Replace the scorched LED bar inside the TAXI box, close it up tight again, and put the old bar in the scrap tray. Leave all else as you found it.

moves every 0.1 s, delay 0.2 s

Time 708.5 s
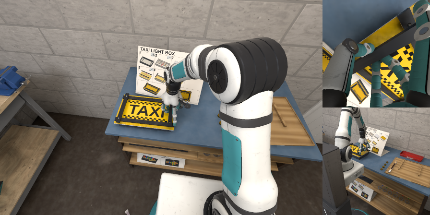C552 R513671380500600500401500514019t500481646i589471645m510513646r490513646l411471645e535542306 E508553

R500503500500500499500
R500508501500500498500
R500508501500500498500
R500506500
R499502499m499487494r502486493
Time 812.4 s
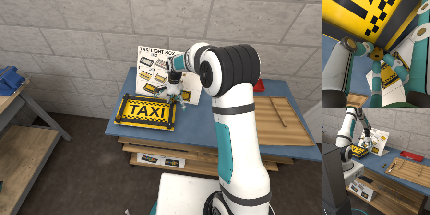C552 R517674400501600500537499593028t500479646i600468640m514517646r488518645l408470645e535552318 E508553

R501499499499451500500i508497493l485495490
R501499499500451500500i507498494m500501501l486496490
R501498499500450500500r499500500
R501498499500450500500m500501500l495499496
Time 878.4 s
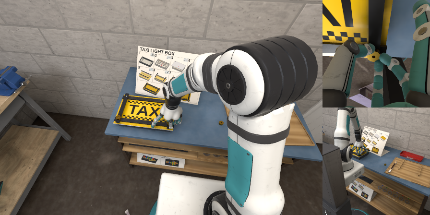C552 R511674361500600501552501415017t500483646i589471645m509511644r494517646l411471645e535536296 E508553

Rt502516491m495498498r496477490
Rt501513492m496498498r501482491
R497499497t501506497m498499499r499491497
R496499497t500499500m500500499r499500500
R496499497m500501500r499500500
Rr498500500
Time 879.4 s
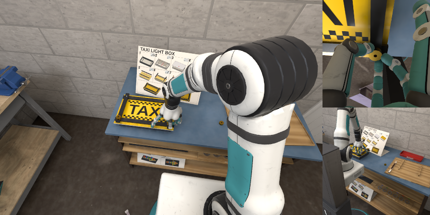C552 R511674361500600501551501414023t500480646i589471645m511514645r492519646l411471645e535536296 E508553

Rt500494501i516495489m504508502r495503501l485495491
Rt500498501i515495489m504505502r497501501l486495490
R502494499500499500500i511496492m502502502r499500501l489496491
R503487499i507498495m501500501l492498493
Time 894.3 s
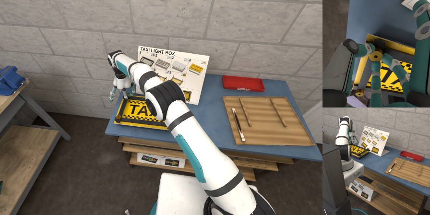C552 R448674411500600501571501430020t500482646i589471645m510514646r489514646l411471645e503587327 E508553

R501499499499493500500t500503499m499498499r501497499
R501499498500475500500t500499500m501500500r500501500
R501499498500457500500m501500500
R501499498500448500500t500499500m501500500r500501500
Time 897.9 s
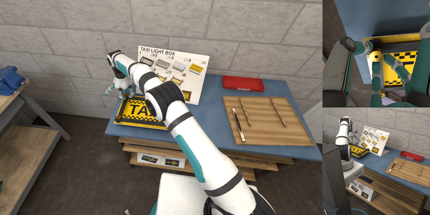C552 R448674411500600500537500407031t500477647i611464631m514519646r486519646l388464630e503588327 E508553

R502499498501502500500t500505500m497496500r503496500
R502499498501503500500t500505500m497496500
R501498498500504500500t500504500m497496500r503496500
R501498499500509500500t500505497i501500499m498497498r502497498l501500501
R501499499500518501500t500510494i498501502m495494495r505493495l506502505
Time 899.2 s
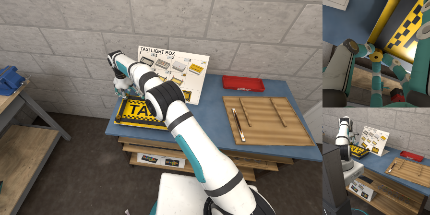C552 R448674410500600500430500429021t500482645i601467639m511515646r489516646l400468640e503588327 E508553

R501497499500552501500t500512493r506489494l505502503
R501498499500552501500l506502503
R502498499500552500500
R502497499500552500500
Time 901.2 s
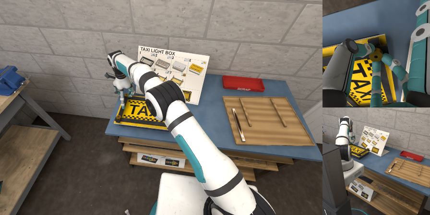C552 R448674410500600500600500505020t500482646i598468641m511514646r490515646l411471645e503588327 E508553

R501498498501552500500r505489494
R501497498501539500500
R501497499500518500500
hold
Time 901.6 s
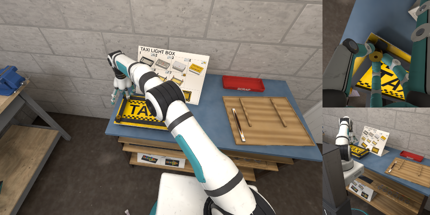C552 R448674410500600500576500435020t500482646i598468641m511514646r489515646l411471645e503587327 E508553

hold
hold
hold
R501497498
R501496498
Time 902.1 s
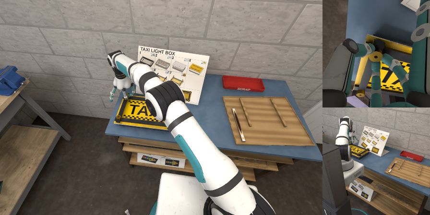C552 R448674410500600500571500429020t500482646i598468641m510515646r489515646l411471645e503588327 E508553

hold
hold
R501496498500498500500t500509495m496493496r504493495
R501495498500493500500t500503499i501500500m499498499r501498499
R501495498500476500500t500499500m500501500r500501500
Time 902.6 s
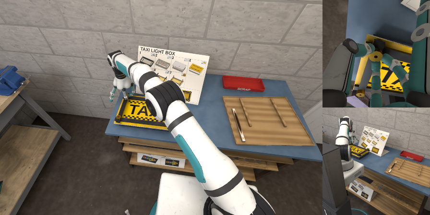C552 R448674410500600500572500430021t500482646i598468641m510515646r489515646l411471645e503588327 E508553

R501496498500457501500
R501499498500448500500m501500500r500501500
R502500499500447500500t500499500i499500501r499501500
R501500499500446500500t500498500m502501500r499502500
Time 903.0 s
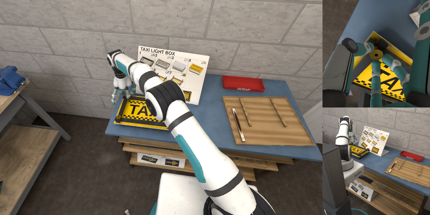C552 R448673410500600500597500476024t500480646i599468641m511517646r488516646l411471645e503587327 E508553

R501499499500446500500i499500501m501501499
R501499498500447500500i501500499r499501500l498500499
R502499498500447500500t500499500i507498495m501501500r499501500l488496493
R502499498500446500500i506498496m501501501l484495491
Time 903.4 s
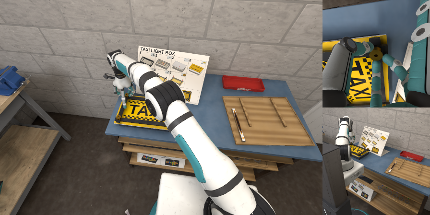C552 R448673410500600500585500553027t500478646i598468641m512517645r487518646l410471645e503588327 E508553

R501499499500446500500t500499500i511496491m501501501l485495490
R501498499500447500500i506498495m501501501l489496491
R501499498500447500500i506498494r500501500l496498496
R501498498500447500500i506498495
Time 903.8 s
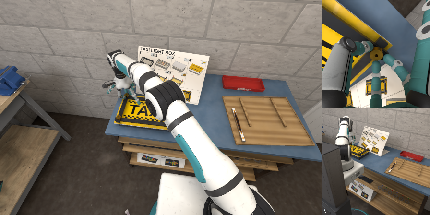C552 R448673411500600500522500598030t500477646i606465635m513518646r486518646l394466635e503587327 E508553

R501499498500446500500
R501499499500446500500i503499497
R501499499500447500500
R501498499500447500500i501500499
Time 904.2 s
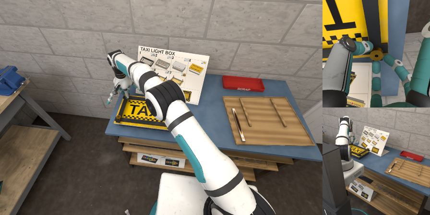C552 R448673410500600500446500584030t500477646i612463630m513519647r486519646l394465635e503587327 E508553

R501498498500446500500i504499496
R501498498500446500500i504499496
R501499498500447500500
R501499499501447500500i502499498
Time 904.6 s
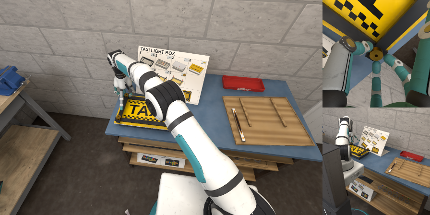C552 R448673410500600500402500520030t500477646i610464631m513519647r486519646l394465635e503587327 E508553

R501499499501447500500
R501498498500447500500
R501498498500446500500i503499497
R501498499500446500500
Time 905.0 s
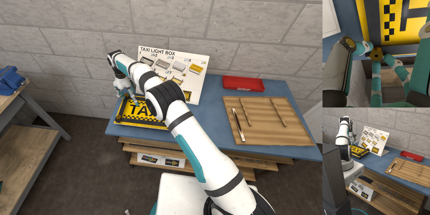C552 R448673410500600500417500445030t500477646i611464631m513519647r486519646l394465635e503587327 E508553

R501498499500447500500
R502499498500447500500
R502499498501446500500
R501499499501447500500
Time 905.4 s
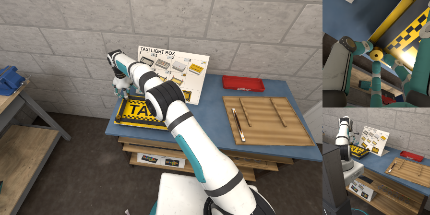C552 R448673410500600500481500402030t500477646i611464631m513519647r486519646l394465635e503588327 E508553

R501498499500460500500
R501499498500481500500
hold
hold
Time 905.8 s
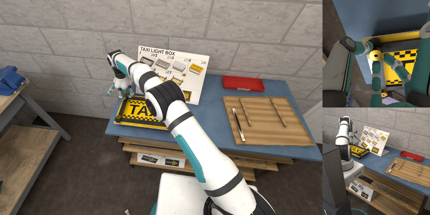C552 R448673410500600500537500407030t500477646i611464631m513519647r486519646l394465635e503587327 E508553

hold
hold
R501499499
R501500499
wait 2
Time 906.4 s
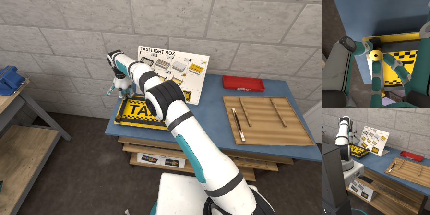C552 R448673410500600500537500407030t500477646i611464631m513519647r486519646l394465635e503587327 E508553

Ri502500498m500499500l493498494
R501498499500501500500t500503501m498497500r502497501
Rt500504501m497496500
R501499499500502500500t500505500m497496500r503496500
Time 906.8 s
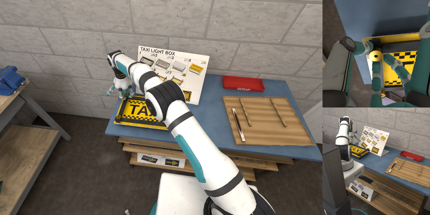C552 R448673411500600500536500407029t500478646i610464631m513518647r487519647l390464632e503587327 E508553

R502499498500504500500t500502499m499498499r501498499
R501499498500510500500t500506497i501499499m496495497r503495497l501500501
R501498499500518500500t500510494i498500501m494492495r506492495l504501504
R501498499500532500500t500513493i495501504m493491494r507491494l507503506
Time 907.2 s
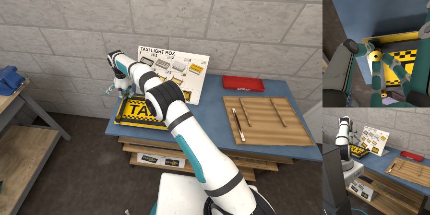C552 R448674410500600500529500404022t500481647i610464632m511515647r489516647l388463630e503588327 E508553

R501498499500545501500i494502505r506490494l507503506
R501498498501551501500t500513493i494502505m491490493r507489494l506502505
R501498498501552500500i494502505l506502505
R501498499500552500500i494502504l506502504
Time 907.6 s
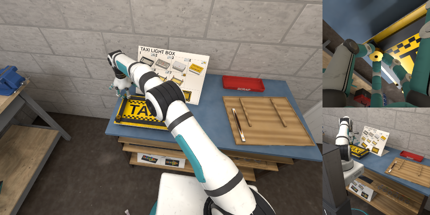C552 R448674410500600500470500405020t500482646i604466637m511514646r490516646l395466636e503587327 E508553

R501498499500552500500i497501502l503501502
R501498499500552500500i498501501r506489493l502500501
R501498499500552500500i497501502l504501502
R501498499500552500500
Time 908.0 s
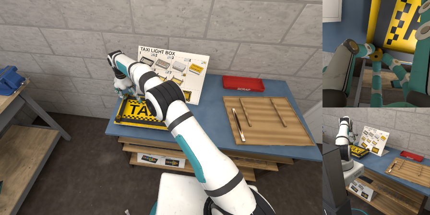C552 R448674410500600500412500452020t500482646i599468640m511514646r490515646l400468640e503588327 E508553

R502498499500552500500i496501502r506489494l504501502
R502498499500553501500i498501501l504502502
R502498499500553501500l504502502
R502498499500552500500i498501501l504502502
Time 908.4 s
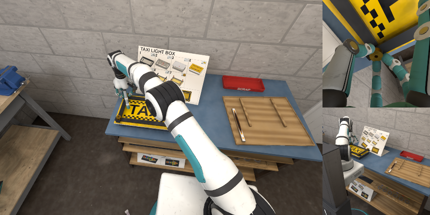C552 R448674410500600500404500528020t500482646i595469643m511514646r490515646l406469643e503588327 E508553

R501498499500552500500l504501502
R501498499500552500500
R502498499500552500500i498501501
R502498499500552500500
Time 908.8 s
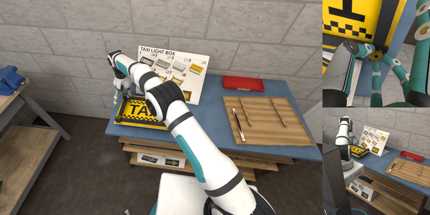C552 R448674411500600500450500587020t500482646i593470644m511514646r490515646l410471645e503588327 E508553

R502498499500552500500
R502498499500553500500i498500501r505489494
R502498498500553500500
R502498498501552500500
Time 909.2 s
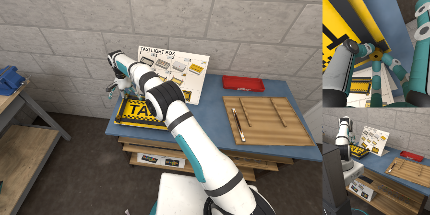C552 R448674411500600500525500597020t500482646i592470644m511514646r490515646l411471645e503588327 E508553

R502498498501552500500
R502498498500552500500
R501498499500552500500
R501498499500552500500
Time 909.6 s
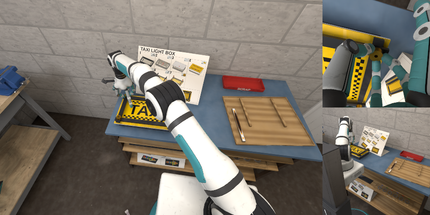C552 R448674410500600500586500552020t500482646i590470645m511514646r490515646l411471645e503587327 E508553

R502498498500552500500
R502498498500553501500
R501498498500553500500
R501498498500552500500
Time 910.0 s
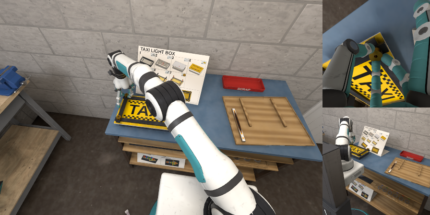C552 R448674410500600500597500477020t500482646i590470645m510514646r489515646l411471645e503588327 E508553

R501498498501538500500t500514492m493490493r507490493
R501498498501518500500
hold
hold
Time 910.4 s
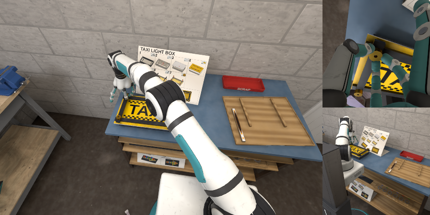C552 R448674410500600500571500430020t500482646i590470645m510514646r489515646l411471645e503587327 E508553

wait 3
R501497498
hold
hold
R501497498500498500500t500510495m495493496r504493496
R501496498500493500500t500503499m498498499r501498499
R501496499500475500500t500499500m500501500r500501500
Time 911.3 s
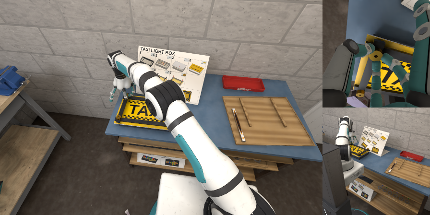C552 R448674410500600501571500430020t500482646i590470645m511514646r489515646l411471645e503587327 E508553

R501497499500457500500r500501500
R501498498500449500500t500499499m501500499
R501499498500447500500r500501499
R501499499500446500500t500498499m502501499r499502499
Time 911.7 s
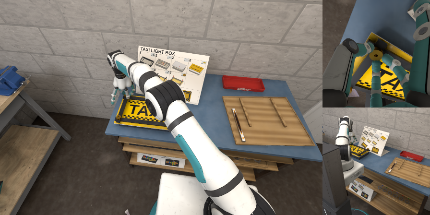C552 R448673411500600501595500467024t500480647i590470645m511516647r488516647l411471645e503587327 E508553

R501499499500446500500t500498500m502501500
R502499498500447500500r499501500
R502499498500447500500i509497495m501501501r499501501l490497495
R501499499500446500500t500499501i513496492m501502501l485495491
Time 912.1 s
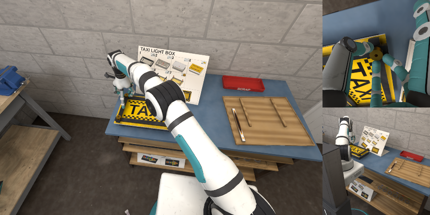C552 R448673410500600500589500545028t500478646i590470645m513517646r487518645l411471645e503587327 E508553

R501499499500446500500i513496492l486495491
R501499499500447500500i511497492l489496492
R501498498500447500500i509497492l490497492
R501498498500447500500i504499496l493498494
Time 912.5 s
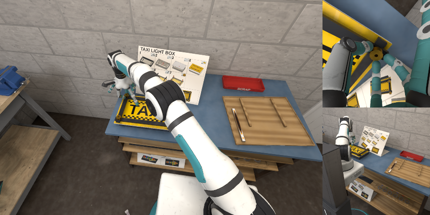C552 R448673410500600500531500595030t500477647i604466637m514519647r487519646l397466637e503587327 E508553

R501498498500446500500i504499496l496499496
R501499499500446500500
R501499499501447500500l497499497
R501499499501447500500l498499498
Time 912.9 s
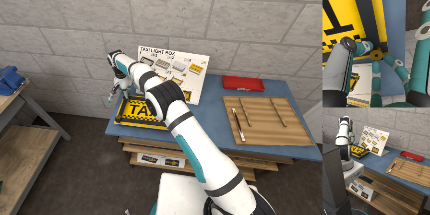C552 R448673410500600500454500589030t500477647i606466635m514519647r486519646l390464632e503587327 E508553

R501498498500447499500
R501499498500446499500l496499497
R501499498500446500500
R502498498500447500500l498499498
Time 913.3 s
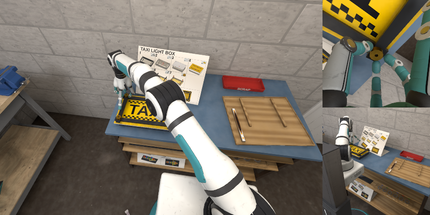C552 R448673411500600500405500530030t500477647i606466635m514519647r486519646l390464632e503588327 E508553

R502498499500447500500
R501498499500447500500
R501499499500447500500
R501499498500446500500
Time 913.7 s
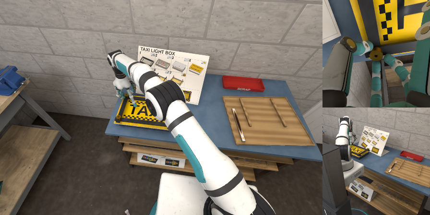C552 R448673411500600500412500453030t500477647i606466635m514519647r486519646l387463629e503588327 E508553

R501499498500446500500
R501498498500447500500
R501498499501447500500
R501498499501447500500
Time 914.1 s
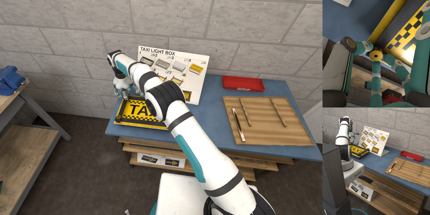C552 R448673410500600500472500404030t500477647i606466635m514519647r486519646l387463629e503588327 E508553

R501498498500460500500
R501499498500481500500
hold
hold
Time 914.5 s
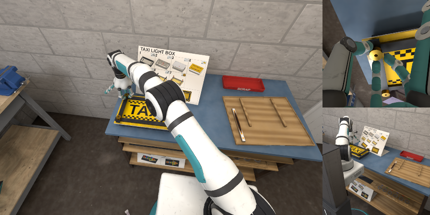C552 R448673410500600500536500407030t500477647i606466635m514519647r486519646l387463629e503587327 E508553

Rt500501500i507498494m499499500
Rt500504500m497497500r502497500
R501499499500502500500t500505500m497496500r503496500
R501499499500503500500t500505500m497495500r503496500
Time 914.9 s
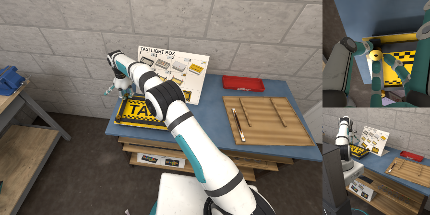C552 R448673410500600500537500407028t500478647i610465632m513518647r487518647l387463629e503587327 E508553

R501499499500504501500t500501499i501499499m499499499r500499499
R501499499500509501500t500506496i499500501m497495497r503496497l501501501
R501499499500518500500t500512493i496501504m494491494r506492495l504502504
R501499499500532500500t500515492i493502506m492489493r507489493l506502506
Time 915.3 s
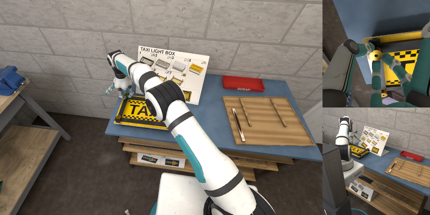C552 R448673411500600500529500404023t500481646i613464629m511515647r489516646l388463630e503587327 E508553

R501498499500545500500t500513493i493502506m492490493l506502505
R502498499500551500500t500513493i494502505m491490493l506502505
R501498499500552500500i494502505l506502505
R501498499500552500500i495502504l506502505
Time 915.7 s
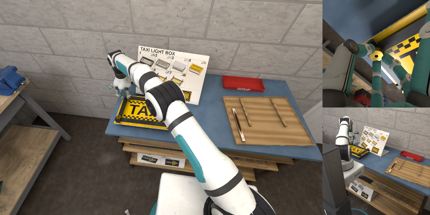C552 R448674411500600500471500404021t500483646i605466636m511515646r490516646l394466635e503588327 E508553

R501498499500552500500
R501498499501553500500
R501498499501553500500
R501498499500552500500
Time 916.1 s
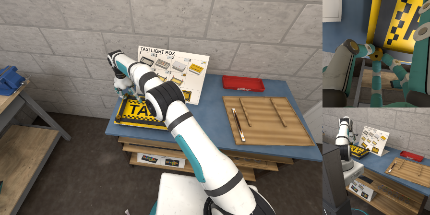C552 R448674411500600500412500452020t500483646i601468640m511515646r490516646l400467640e503588327 E508553

R501498499500552501500
R501498499500552501500
R501498499500552500500
R501498499500552500500
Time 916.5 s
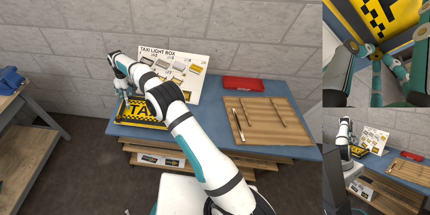C552 R448674411500600500404500527020t500483646i600468640m511515646r490516645l400468640e503588327 E508553

R501498499501552500500
R501498499501553500500
R501498499500553500500
R501498499500552501500
